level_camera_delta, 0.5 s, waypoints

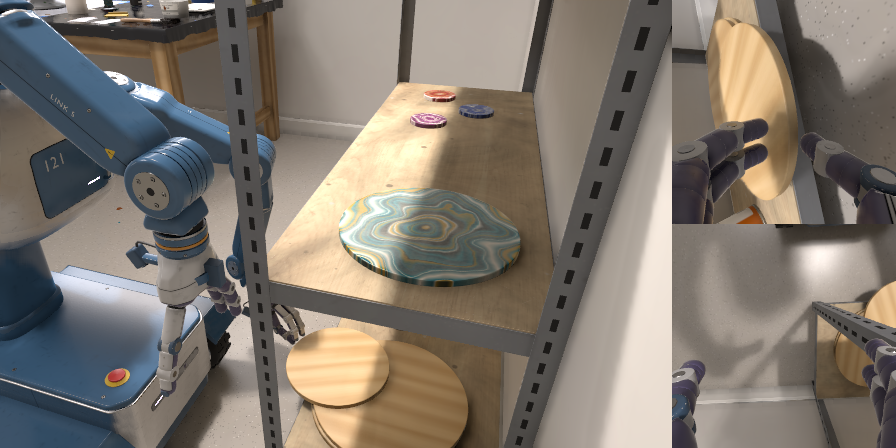R -175 456 472, 0 100 0, 30 0 95, 126, tips 0 -75 146, 12 74 147, -12 74 147. L -106 892 939, 60 58 -56, -42 82 40, 26, tips 0 22 146, 12 -21 146, -12 -21 146. Camera 1041, 0 51 86, 100 0 0

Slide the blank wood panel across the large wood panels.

R500500500500500500500 L528497479499501500501t500500499i500500500m500500500
